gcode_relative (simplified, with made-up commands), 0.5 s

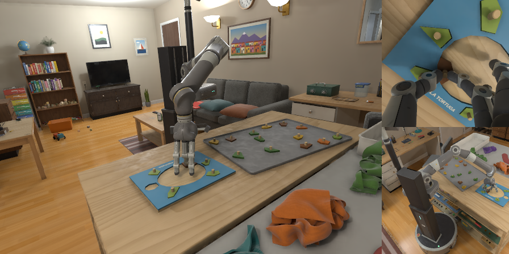R 446 -530 40, 0 0 -100, 50 -87 0, 7, tips 0 -17 175, 30 95 176, 0 13 177, -30 94 177. Base. Camera 1021 -1159 476, -62 72 -32, 77 63 -8

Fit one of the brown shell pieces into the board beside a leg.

G91 G1 X0.0 Y0.0 Z0.0 A0.0 B0.0 C0.0 S12.0
M100 (thumb) 0.0 -10.1 3.1
M100 (middle) 0.0 13.2 4.6
